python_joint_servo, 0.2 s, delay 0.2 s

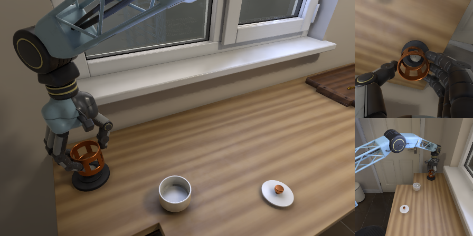R joints 18 70 10 47 -11 64 -63, 944 -218 101, -1 0 -100, 60 80 0, 69, tips 0 -48 175, 30 34 178, 0 44 178, -30 33 177. Torso joints 623. Base. Camera 625 139 522, 16 -78 -60, -98 -20 1
arm.servo_j([0.312, 1.217, 0.178, 0.828, -0.184, 1.118, -1.093])
arm.gripper.move(0.069)
arm.move_thumb(0.000, -0.048, 0.175)
arm.move_index(0.030, 0.034, 0.178)
arm.move_middle(0.000, 0.044, 0.178)
arm.move_ring(-0.030, 0.033, 0.177)
torso.move(0.623)
base.move(0.000, 0.000, 0.000)

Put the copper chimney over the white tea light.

arm.servo_j([0.305, 1.233, 0.179, 0.810, -0.184, 1.113, -1.090])
arm.gripper.move(0.054)
arm.move_thumb(0.000, -0.030, 0.172)
arm.move_index(0.030, 0.027, 0.176)
arm.move_middle(0.000, 0.028, 0.176)
arm.move_ring(-0.030, 0.027, 0.176)
